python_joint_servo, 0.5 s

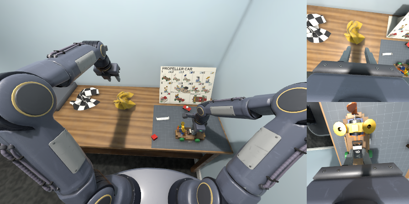R joints 11 30 9 116 -37 40 -63, 406 -233 70, 0 3 -100, 100 -1 0, 26. L joints -30 21 -34 80 -8 57 -1, 569 254 331, 41 0 -91, 0 -100 0, 43. Torso joints 498. Base. Camera 51 4 728, 66 3 -75, 5 -100 0
right.servo_j([0.199, 0.521, 0.152, 2.016, -0.650, 0.698, -1.101])
right.gripper.move(0.026)
left.servo_j([-0.523, 0.374, -0.587, 1.399, -0.143, 0.997, -0.009])
left.gripper.move(0.043)
torso.move(0.498)
base.move(0.000, 0.000, 0.000)

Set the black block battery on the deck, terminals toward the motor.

right.servo_j([0.213, 0.535, 0.151, 2.016, -0.645, 0.677, -1.106])
right.gripper.move(0.020)
